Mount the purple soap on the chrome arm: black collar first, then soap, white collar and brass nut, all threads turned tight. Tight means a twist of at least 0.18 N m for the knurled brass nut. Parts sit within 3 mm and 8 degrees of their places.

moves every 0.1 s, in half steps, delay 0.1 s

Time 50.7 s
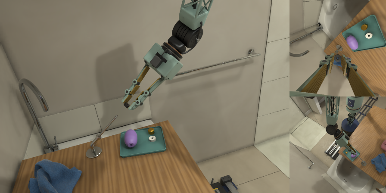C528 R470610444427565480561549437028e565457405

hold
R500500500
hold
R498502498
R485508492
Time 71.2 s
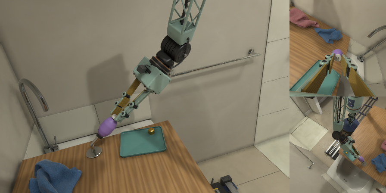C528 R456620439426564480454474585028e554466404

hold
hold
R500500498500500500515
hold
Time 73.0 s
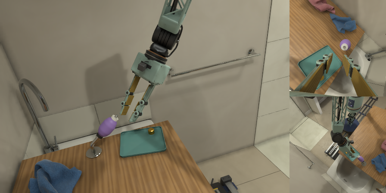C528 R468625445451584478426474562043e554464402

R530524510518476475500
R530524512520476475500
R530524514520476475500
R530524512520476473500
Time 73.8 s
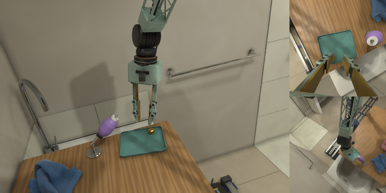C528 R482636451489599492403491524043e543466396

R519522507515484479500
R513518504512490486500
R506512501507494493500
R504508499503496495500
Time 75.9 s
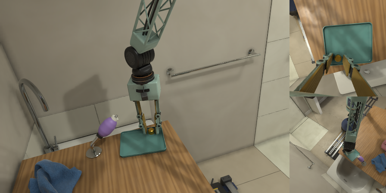C528 R485651452500600500401500514043e536476396

R500500500500500500460
R500500500500500500462
hold
hold
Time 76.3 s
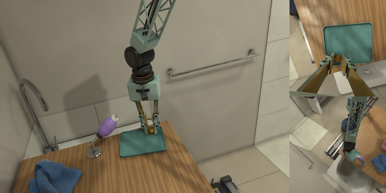C528 R485651452500600500401500514026e536476396

hold
hold
R493482497497506507500
R487464494492514513500
R482452491485518519500
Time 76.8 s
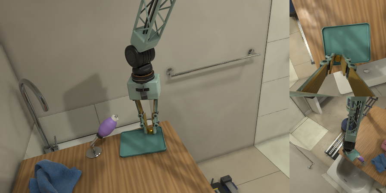C528 R484647451496600498402496519026e538473396

R478454491481522521500
R478456489479524523500
R476454487478524526500
R476454489478526528500
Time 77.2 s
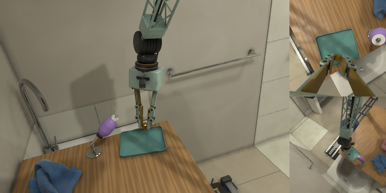C528 R479638448479597487408485537026e545467398

R476456489478526528500
R476458489480524527500
R478460489480524525500
R478458489480524525500
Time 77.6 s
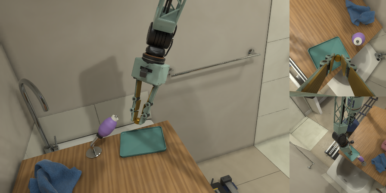C528 R474629445459589480421476557026e553463401

R476458491480524527500
R476458489480524527500
R476458489480524525500
R476458489480524525500
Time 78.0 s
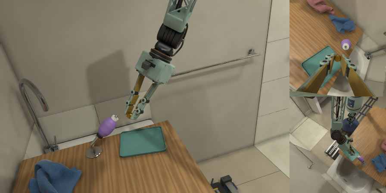C528 R468620443440577478438473574026e558460403

R478462491482522525500
R481474493485518521500
R485484496490512514500
R490494498495506507500
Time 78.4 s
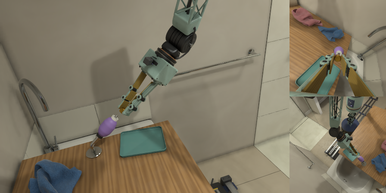C528 R464614441427566480453473584026e560460404

R493498497497502505500
R496500499
hold
hold
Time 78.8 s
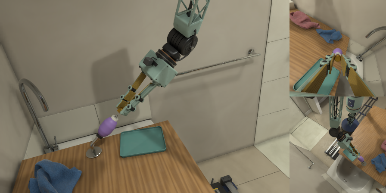C528 R463614441426564480454474585026e560460405

R491508497
R481514495
R481514495
R488510498
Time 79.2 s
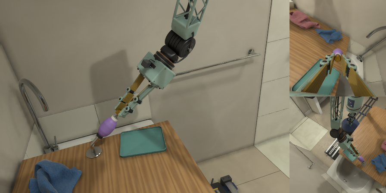C528 R460616440426564480454474585026e558463404

R491508497
R491508497
R496504499
hold
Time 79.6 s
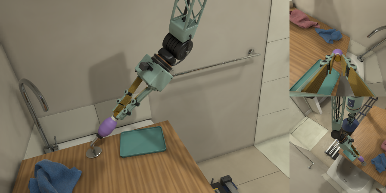C528 R459618440426564480454474585026e557464404

hold
R498502498475522494500
R498502498449544485500
R498502498443550484500
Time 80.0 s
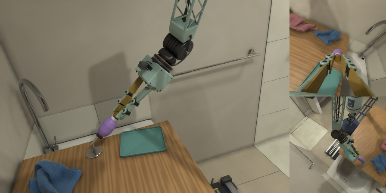C528 R459618440426564480468493595026e557464404

R498502498443550484500
R498502498441550485500
R498502498441550485500
R498502498441550485500
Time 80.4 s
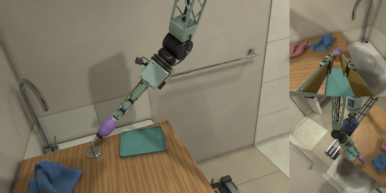C528 R459618440426564480507537593026e557464404

R498502498441550485500
R498502498441552485500
R498502498441552485500
R498502498441550485500
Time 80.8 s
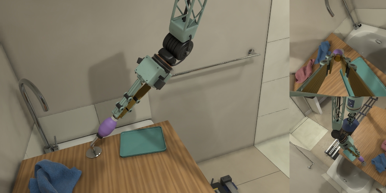C528 R459618440426564481545569558026e557463404

R498502498441548485500
R498502498441550485500
R498502498441552485500
R498502498441552485500
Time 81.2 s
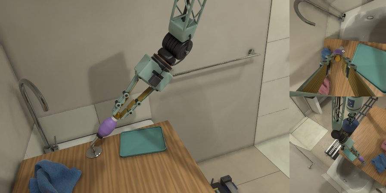C528 R459618440426565480565576503026e556464404

R498500498441550485500
R498500498441550487500
R500500498441552487500
R500500498441550485500
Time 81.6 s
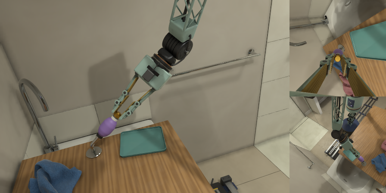C528 R459618440426564481563556446026e557464404

R498500498441550485500
R500500498441552485500
R500500498441550485500
R500500498441550487500
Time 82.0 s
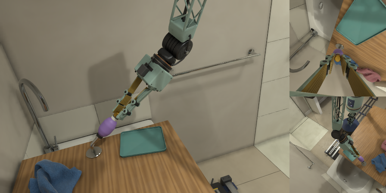C528 R459618440426565480539516409026e556464404

R500500498441552487500
R500500498441550485500
R500500498441550483500
R500500498443550484500
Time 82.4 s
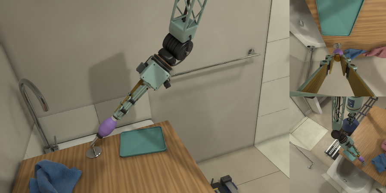C528 R459618440426564480500470404026e556464404

R500500498441550485500
R500500500441550485500
R500500500441550485500
R500500498443550486500
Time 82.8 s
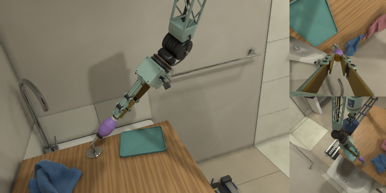C528 R459618440426564480462436434026e556464404

R500500498443550484500
R500500498441550485500
R500500500441548485500
R500500500443550484500
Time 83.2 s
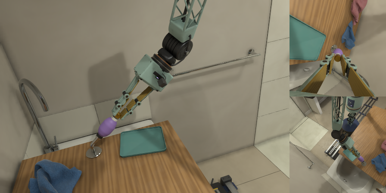C528 R459618440426564480437424487026e556464404

R500500500443550484500
R500500498443550486500
R500500500441550487500
R500500500458536490500
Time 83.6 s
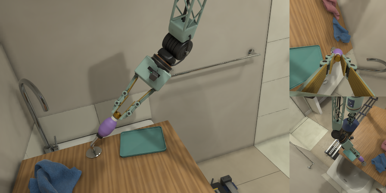C528 R459618440426564480435439545026e556464404

R500500500481516495500
R500500498496504499500
hold
R500500500500498500510
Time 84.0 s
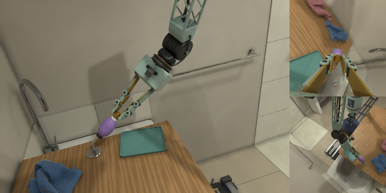C528 R459618440426564480437444554026e556464404

hold
hold
hold
hold
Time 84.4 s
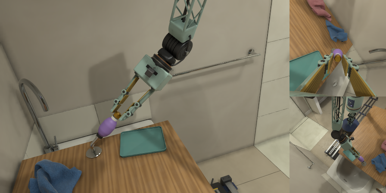C528 R459618440426564480437444554036e556464404

R500500500509494503500
R500500500519484505500
R500500500534470509500
R500500500548458513500
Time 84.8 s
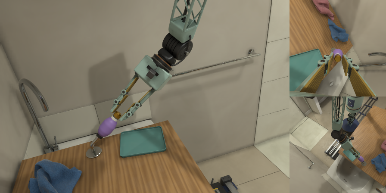C528 R459618440426564480433435536036e556464404

R500500500557452516500
R500500500559448517500
R500500500559448515500
R500500500559448515500
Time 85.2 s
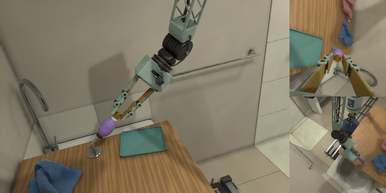C528 R459618440426564480439424478036e556464404

R500498498561448517500
R500500500559448517500
R500500500559448515500
R500502502559450515500
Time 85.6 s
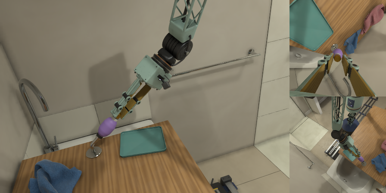C528 R459618440426564480469441426036e556464404

R500500500559450517500
R500500500559448517500
R500500500559448515500
R500500500559448515500
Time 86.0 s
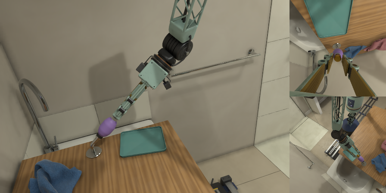C528 R459618440426564480509480402036e556464404

R500500500559448515500
R500500500559448517500
R500500500559450517500
R500500500559450515500
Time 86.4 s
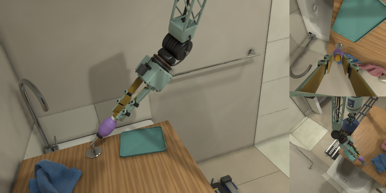C528 R459618440426564480547527416036e556464404

R500500498559448515500
R500500500559448515500
R500500500559448515500
R500500500559448517500
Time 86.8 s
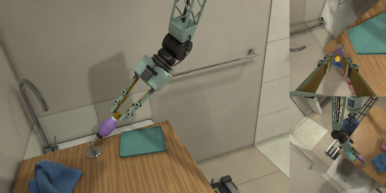C528 R458618440426564480567564461036e556464404

R500500500559448517500
R500500500559450515500
R500500500559450515500
R500500500559448515500
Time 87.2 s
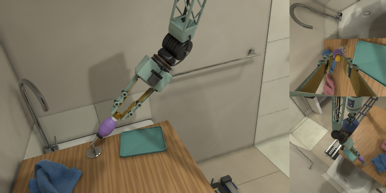C528 R458618439426564480561576521036e556464404

R500500500559448517500
R500500500559448517500
R500500500559450515500
R500500500559450515500
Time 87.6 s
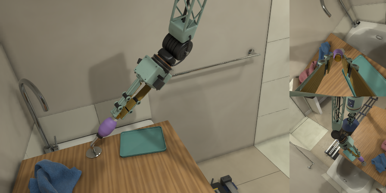C528 R458618440426564480532560573036e556464404

R500500500561448517500
R500500500559448515500
R500500500548458513500
R500500500523480507500
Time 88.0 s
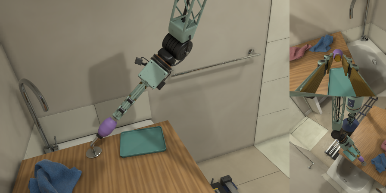C528 R458618440426564480494524597036e556464404

R500500500504496501500
R500500500
R500500500500500500464
hold
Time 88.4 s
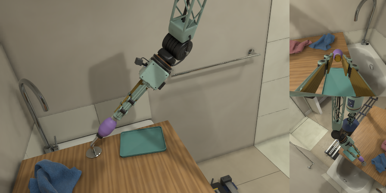C528 R458618440426564480492522597035e556464404

hold
hold
hold
hold
R500500500475522494500
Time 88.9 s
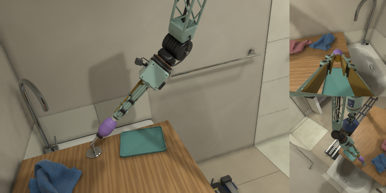C528 R458618440426564480492522597026e556464404

R500500500449544485500
R500498500441552485500
R500500500441552485500
R500498500441550485500
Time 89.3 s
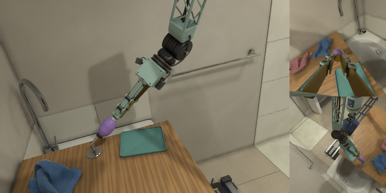C528 R458618440426564480530558576026e556464404

R500498500441550483500
R502498500441552485500
R502500500443552486500
R500498500441550485500
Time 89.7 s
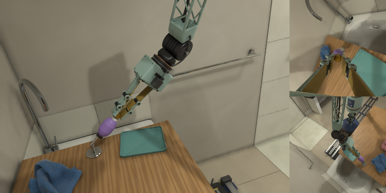C528 R458618440425564481559576526026e556464404

R500498500439548483500
R502498500441550485500
R502498500443554484500
R502498500443552484500
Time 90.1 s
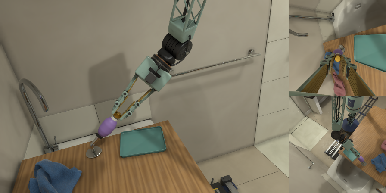C528 R458618440426564480567566466026e556464404

R500498500441550485500
R500498500441550485500
R502498500441552485500
R502498500441552485500
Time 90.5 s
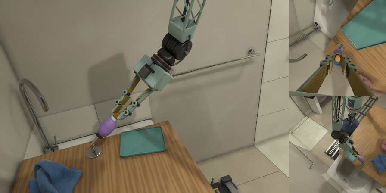C528 R458618440426565480550532420026e556464404

R502498500441550485500
R502498500443552484500
R502498500443552484500
R502498500441550485500
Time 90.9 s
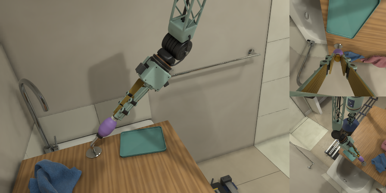C528 R458618440427565480514486402026e556464404

R502498500441550487500
R502498500443552486500
R502498500441550485500
R500498500441548483500
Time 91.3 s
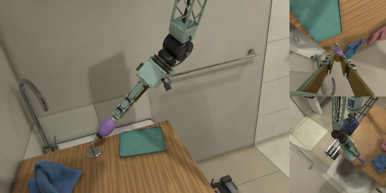C528 R458618440426564480474445421026e556464404

R502498500443550484500
R502498500443554486500
R502498500441552485500
R500498500438546481500
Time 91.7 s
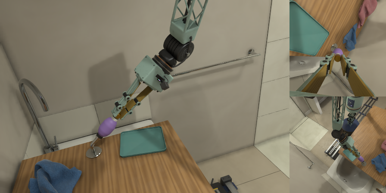C528 R458618440426564481443424469026e556464404

R502498500441548485500
R502498500443554486500
R502498500443552484500
R500498500441548483500
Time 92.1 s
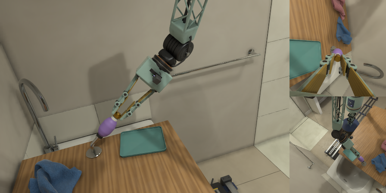C528 R458618440426564481433431528026e556464404

R500498500452540487500
R502500500477522495500
hold
R500498500500500500500
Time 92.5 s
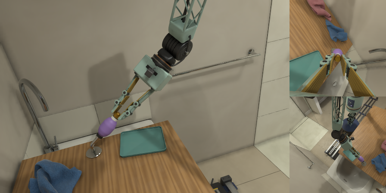C528 R458618440426564480437444554026e556464404

hold
hold
R502500500500498500510
hold
